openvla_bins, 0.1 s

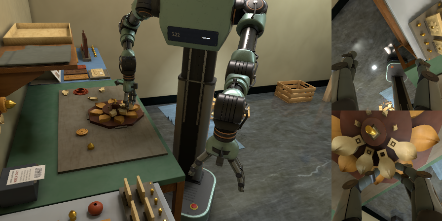R -198 -31 1412, -5 88 47, 28 -44 85, 29, tips 0 -23 145, 12 25 147, -12 21 146. L 151 200 772, -5 88 47, -94 -20 27, 126, tips 0 75 145, 12 -74 147, -12 -74 147. Base. Camera 720, 5 -88 -47

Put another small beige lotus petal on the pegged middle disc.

128 130 129 128 128 128 28 128 128 128 128 128 128 128 128 128 128 128 128 128 128 128 255 128 128 128 128 128 128 128 128 128 128 128 128
